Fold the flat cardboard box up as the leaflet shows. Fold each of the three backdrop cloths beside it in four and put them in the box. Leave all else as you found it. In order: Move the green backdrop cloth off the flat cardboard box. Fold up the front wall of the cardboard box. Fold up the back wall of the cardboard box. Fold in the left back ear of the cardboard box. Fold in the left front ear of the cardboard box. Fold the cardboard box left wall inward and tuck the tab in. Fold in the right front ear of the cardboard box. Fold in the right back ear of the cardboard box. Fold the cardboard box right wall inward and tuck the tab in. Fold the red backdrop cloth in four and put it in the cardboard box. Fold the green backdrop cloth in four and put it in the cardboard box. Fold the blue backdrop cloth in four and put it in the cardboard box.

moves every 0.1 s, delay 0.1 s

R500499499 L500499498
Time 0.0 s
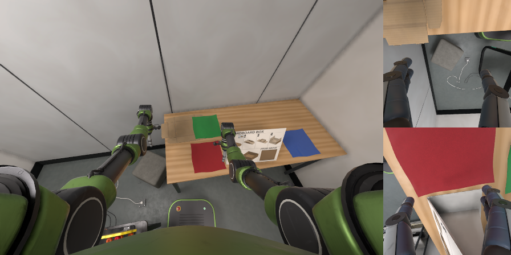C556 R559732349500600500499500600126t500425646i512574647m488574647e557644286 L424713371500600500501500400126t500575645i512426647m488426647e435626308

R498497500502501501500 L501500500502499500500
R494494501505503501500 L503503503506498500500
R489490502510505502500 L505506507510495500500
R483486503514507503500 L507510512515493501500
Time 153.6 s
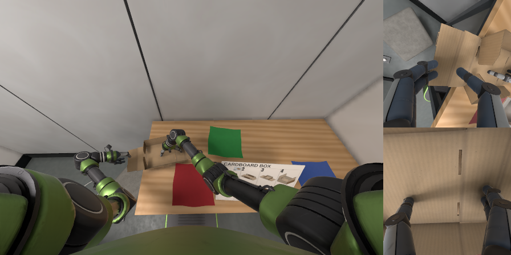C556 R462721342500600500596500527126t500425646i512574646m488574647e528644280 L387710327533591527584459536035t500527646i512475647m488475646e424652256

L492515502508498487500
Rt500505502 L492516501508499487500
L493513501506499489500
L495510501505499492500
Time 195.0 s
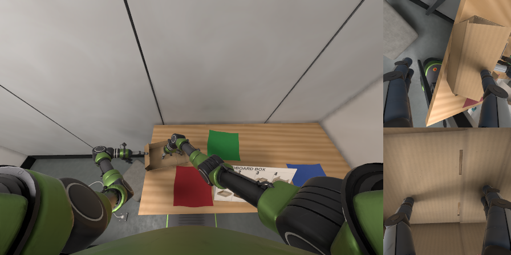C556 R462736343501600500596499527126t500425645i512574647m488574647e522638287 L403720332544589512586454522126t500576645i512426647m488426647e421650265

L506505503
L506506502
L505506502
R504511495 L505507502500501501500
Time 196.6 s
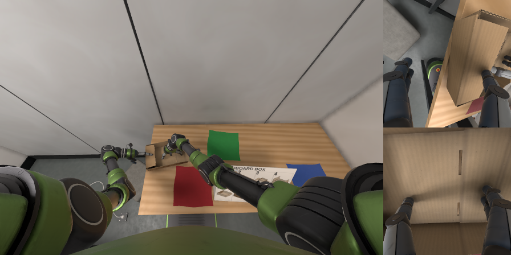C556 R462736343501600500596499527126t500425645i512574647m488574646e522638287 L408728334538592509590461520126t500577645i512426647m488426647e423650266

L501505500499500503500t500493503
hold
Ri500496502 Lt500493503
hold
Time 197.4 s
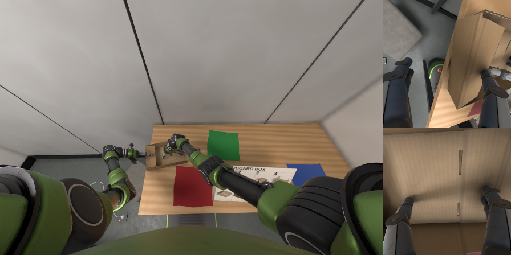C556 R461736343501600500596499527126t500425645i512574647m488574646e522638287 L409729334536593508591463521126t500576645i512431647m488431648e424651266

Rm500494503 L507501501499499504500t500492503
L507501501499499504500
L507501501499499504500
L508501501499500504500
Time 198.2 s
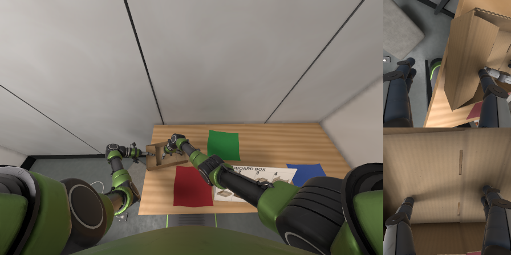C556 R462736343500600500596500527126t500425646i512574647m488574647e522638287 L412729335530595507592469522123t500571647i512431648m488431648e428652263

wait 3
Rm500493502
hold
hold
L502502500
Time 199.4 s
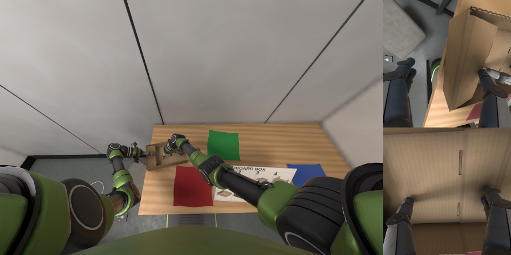C556 R462736343500600500596500527126t500425645i512574646m488574646e522638287 L413729335527596507594472522123t500571647i512431648m488431648e430653262

L505503500498500506500t500496501i500501500m500501500
R504511495 L506503500498500506500t500495502i500502501m500502501
R504512495 L506504500498500506500t500494502i500503501m500503501
Rt500504502 L505504500t500493502i500503501m500503501
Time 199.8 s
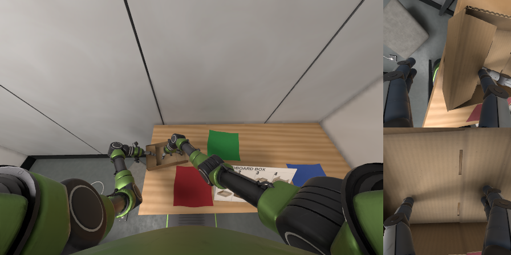C556 R462736343501600500596499527126t500425645i512574646m488574646e522638287 L414728336523597505595477522121t500571647i512432649m488432649e432653261

Ri500495502 Lt500492502i500503501m500504501
Lt500492502i500503500
Lt500491502i500504500m500504500
Lt500490502i500504500m500504500
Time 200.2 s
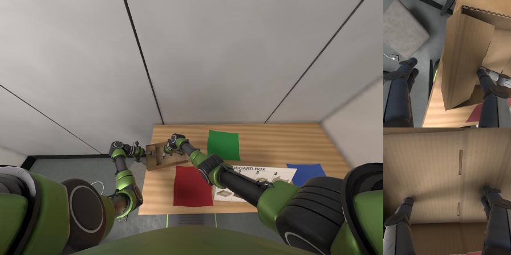C556 R461736343500600500596499527126t500425645i512574646m488574646e522638288 L415728336521598505595478522116t500568647i512435649m488436650e432653261

Rm500494503 Lt500489502i500504500m500504500
Lt500487502i500505500m500504500
Lt500486502i500505500m500505500
Ri500496503 Lt500484502i500505500m500505500
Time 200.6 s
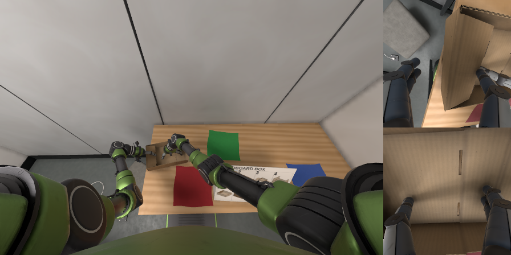C556 R461736343501600500596499527126t500425645i512574646m488574647e522638288 L415728336521598505595478522108t500566647i512442649m488441650e432653261

Rt500505502 Lt500486502i500503500
Ri500496502 L500506499498500505500t500481502i500506500m500506500
Rm500494502 L501506499498501507500t500479502i500507500m500507500
L502507499498501509500t500478502i500507500m500507500
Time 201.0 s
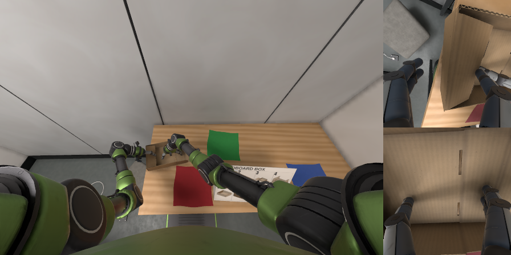C556 R461736343501600500596499528126t500425645i512574647m488574647e522638288 L415728336521598505595479522100t500564646i512447649m488447650e432653260

Rt500505503 L502508499497500510500t500476501i500507499m500507499
L501509499497500510500t500475501i500507499m500508499
Ri500496501 L501510498497500510500t500473500i500508498m500509498
L500512498496500511500t500469499i500511498m500510498
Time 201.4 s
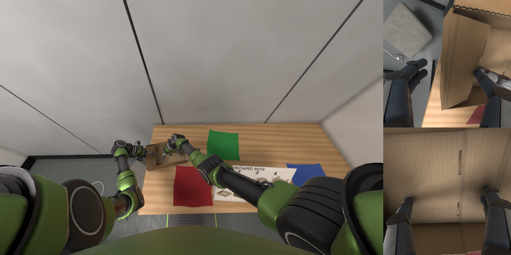C556 R461736343500600501596499528126t500424646i512573647m488573647e521638288 L416727337515599504596485522086t500559645i512456648m488456649e434654259

Rm500495502 L498502501500500499500t500467497i500512497m500512497
Rt500506502i500497501 Lt500464496i500513497m500512497
Rm500496501 Lt500465495i500512497m500512497
Ri500497501 Lt500477496i500514498m500514498
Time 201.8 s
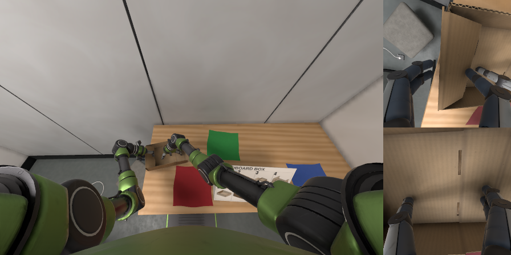C556 R461736343501600500596500527126t500425646i512574647m488574647e522638287 L417727336516599504596484522046t500533644i512470645m488470645e434654259

Rt500506502 Lt500486498i500509499m500509499
Lt500492500i500504500m500504500
Lt500514503i500485502m500485502
Lt500521503i500481503m500481503
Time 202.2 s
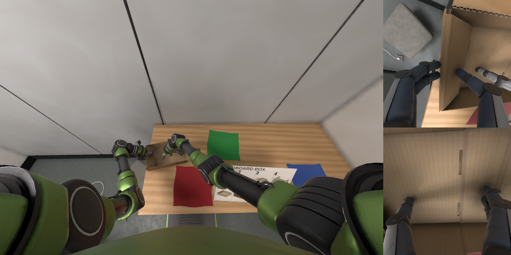C556 R461736343500600500596500527126t500425645i512574646m488574646e522638287 L417727337515599504596484522028t500524643i512479644m488479644e434654259

Lt500523502
Rm500494503 Lt500517501
Rt500505502 Lt500509500m500497500
Ri500495502 L500500500
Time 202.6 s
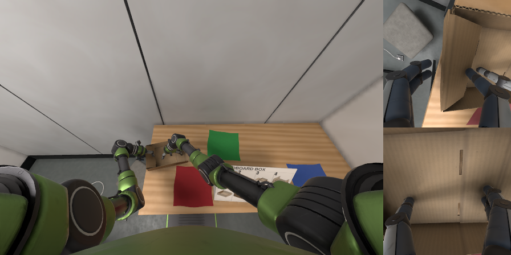C556 R461736343500600500596500527126t500425646i512575646m488575646e522638287 L417727336515599504596484522070t500549646i512462647m488462647e434654259

Lt500499500
Lt500496500
Lt500494500
Ri500495503m500493503 Lt500493500
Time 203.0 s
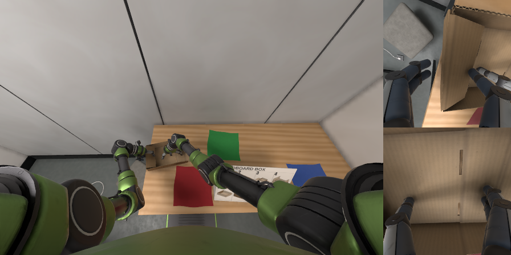C556 R461736343500600500596500527126t500425646i512575646m488575647e522638287 L417727336515599504596484522072t500550646i512461647m488461647e434654259

Lt500492500
Lt500492500
Rt500504502m500493502 Lt500492499
Ri500495502 Lt500493499
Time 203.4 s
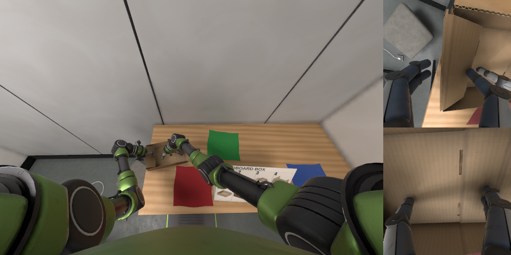C556 R461736343501600500596499527126t500425646i512574647m488574647e522638287 L417727336515599504596484522066t500544646i512461647m488461647e434654259

Lt500493499
Ri500495501
Ri500495501
Lt500495500
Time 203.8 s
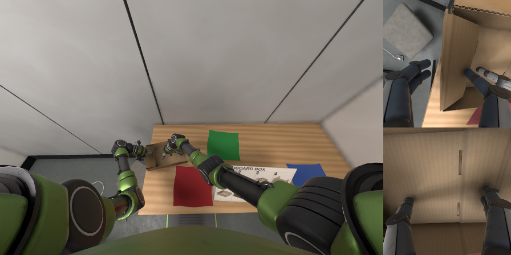C556 R461736343501600500596499528126t500424645i512574647m488574647e522638287 L417727336515599504596484522063t500541645i512461647m488461647e434654259

hold
Rt500505502
hold
L500501500t500498501i500504500m500504500
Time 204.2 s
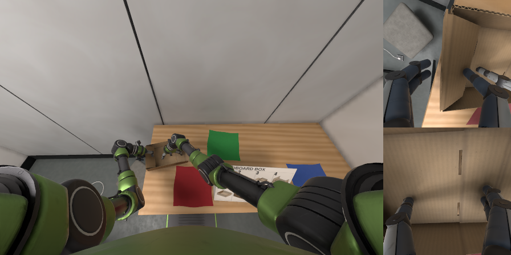C556 R461736343501600500596499527126t500424645i512574646m488574647e522638287 L417727336515599504596484522062t500540645i512461647m488461647e434654259

Rt500506502 L501502500499500502500t500499501i500505500m500505500
L502503500499500504500t500500501i500505500m500505500
Rm500494503 L503503500498500505500i500505500m500505500
L503503500498499506500i500505500m500505500
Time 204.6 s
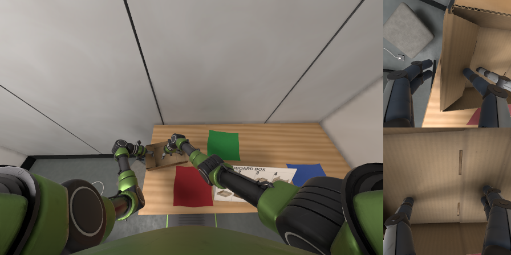C556 R461736343501600500596499527126t500425645i512574646m488574646e522638287 L417728336513599503597487522057t500540646i512465647m488465647e435654258

L503503500498499506500t500496499i500502499m500502499
Rt500505502 L504504500498500506500t500493499i500503499m500503499
L504504500499500506500t500492499i500503499m500503499
L503504500499500506500i500504499m500504499
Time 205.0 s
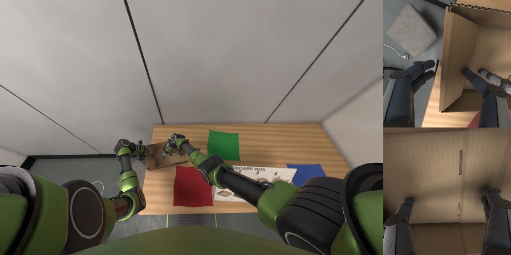C556 R461736343501600500596499527126t500425645i512574646m488574647e522638287 L418728336507600501597493523050t500536645i512469646m488469646e436654258

Ri500494503 L502503500499500505500t500495500i500504500m500504500
Lt500495500i500504500m500504500
Rm500493502 Li500503500m500503500
Lt500499501i500497501m500497501
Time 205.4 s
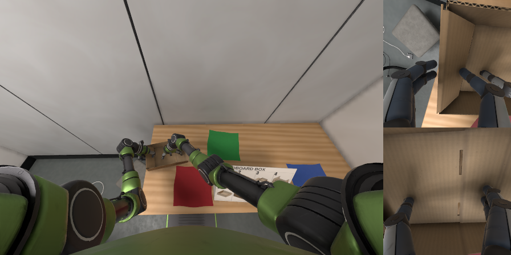C556 R461736343501600500596499527126t500425645i512574647m488574647e522638287 L418729336502600500597498523041t500531645i512474646m488474646e437654257

hold
Rt500505502i500494502
L501502500500500501500i500505500m500505500
L501502500499500503500i500505500m500505500
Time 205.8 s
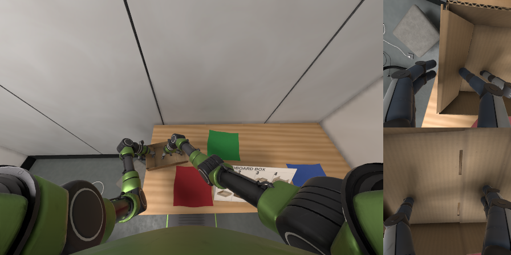C556 R461736343501600500596499528126t500425645i512574647m488574647e522638287 L418729336502600500597498523044t500532646i512471647m488471647e437654257

Rm500494502 L502503500499500505500i500505500m500505500
Rt500505503 L501504500498500506500t500499500i500501500m500502500
L501504500498500507500t500493498i500503499m500504499
L501504500498500507500i500503499m500503499
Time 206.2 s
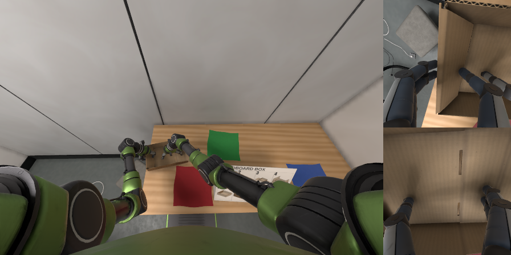C556 R461736343501600500596499528126t500425645i512574647m488574646e522638287 L418730336497600499597503523038t500531646i512476647m488476647e438655256

L501504500498500508500t500493499i500504499m500503499
L501504500498500507500m500503499
L501503500499500506500
R504512495 Lt500496499i500504499m500504499
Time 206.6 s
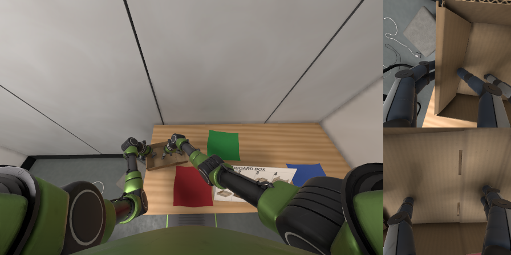C556 R461736343500600500596500528126t500425646i512574647m488574646e522638287 L419731336489599497597512523032t500526645i512478646m488478646e439655256

Ri500495502 Lt500495499i500505499m500505499
Rt500506502 L500502500t500495499m500506499
Rt500506501 Lt500494499i500506499m500506499
Lt500493499i500507499m500507499
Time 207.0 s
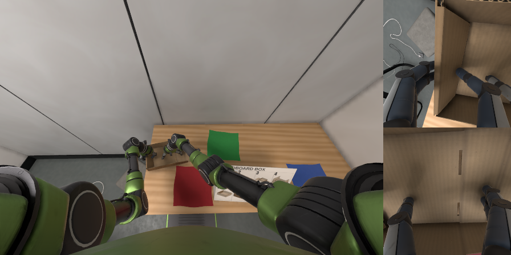C556 R461736343500600500596500528126t500425646i512574647m488574646e522638287 L419731336486599497596514523029t500525645i512479646m488479646e439655256

Lt500492498
Lt500491498i500508498m500508498
Rm500494503 Lt500491498i500509498m500509498
Rt500505503i500494502 Lt500491497i500510497m500510497
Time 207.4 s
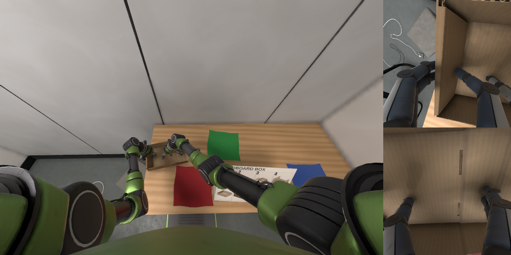C556 R462736343501600500596499527126t500425645i512574647m488574646e522638287 L419731336486599497596514523025t500522644i512480646m488480646e439655256

Lt500491497i500511497m500511497
Lt500494498i500508498m500508498
Lt500498500i500506499m500506499
Lt500500501i500504499m500504499
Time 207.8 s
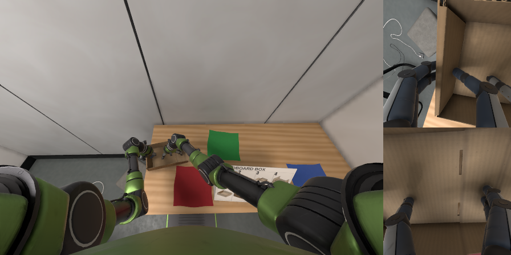C556 R462736343500600500596500527126t500425646i512574646m488574647e522638287 L418731336486599497596514523020t500519643i512482646m488482646e439655256

Lt500497500i500509498m500509498
L501503500t500490496i500514495m500514495
L501504500500501499500t500488495i500515494m500515494
L500504500500501498500t500487495i500517494m500517494
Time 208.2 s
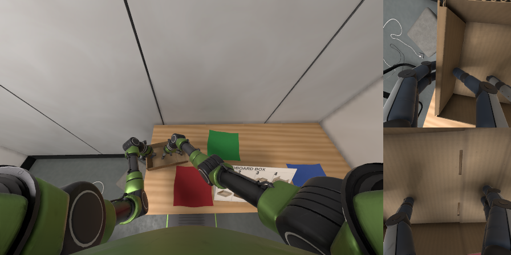C556 R462736343501600500596500527126t500425646i512574646m488574647e522638288 L418731336486599497596514523018t500518643i512483646m488483646e439655256

L501504500
Rm500494502 L500504500500500498500i500515495
L500505500500500498500
L499506500m500514495
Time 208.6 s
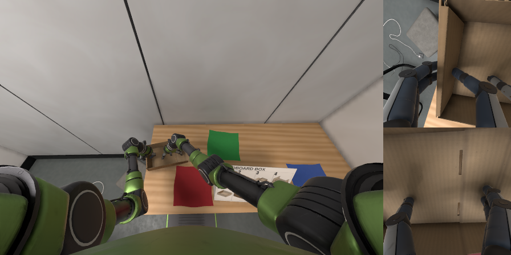C556 R461736343500600500596500528126t500425646i512574647m488574647e522638288 L418731336488599497597513522016t500517643i512484645m488484645e439655256

L499506500500500498500
hold
L500506500
hold
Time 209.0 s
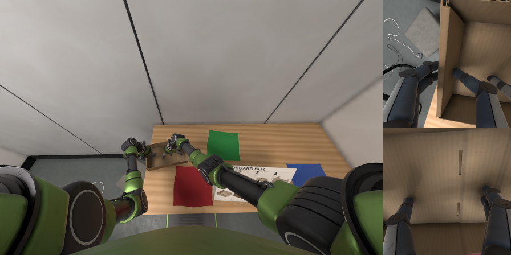C556 R461736343501600500596499528126t500425645i512574647m488574647e522638288 L417731336489599498597511522016t500518643i512485645m488485645e438655257

R504513495
hold
hold
Ri500495502
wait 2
L500505500500500497500
L499504500500500495500
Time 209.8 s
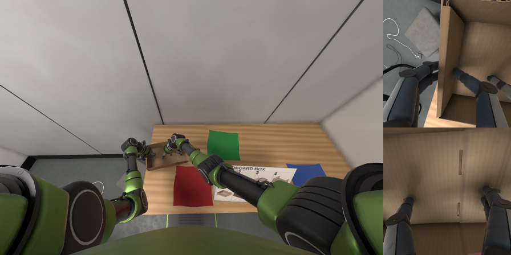C556 R461736343500600500596499527126t500425646i512574647m488574647e522637288 L417731336490599498597510522016t500518643i512485645m488485645e438655257

L499503500501500494500
Rt500506502 L499502500501500493500
L500502500501500493500
L500501500501501493500t500487495i500512496m500511496
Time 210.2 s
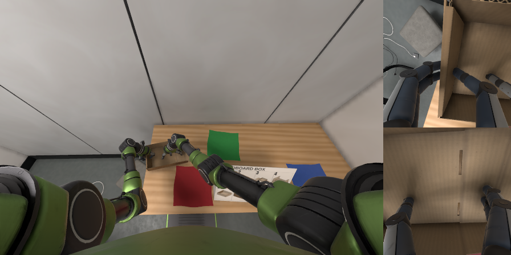C556 R461736343500600500596500527126t500425645i512574646m488574647e522638288 L417731336496600499597505523016t500518644i512486645m488486644e438654257

Rm500494502 L500500500501501493500
L500499500501500493500
R505512495 L500499500501500494500
Rt500505502
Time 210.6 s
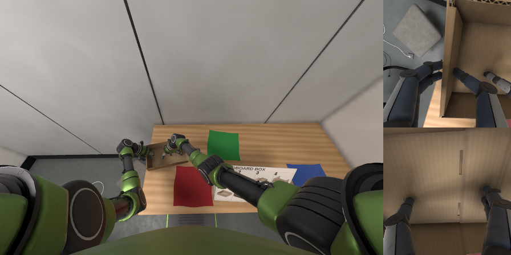C556 R461736343500600500596500527126t500425645i512574646m488574646e522638287 L417731336504600500597497522015t500519644i512486644m488486644e436654258

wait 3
Ri500494503
hold
hold
Rm500493503 L502501501t500493498i500506498m500505499
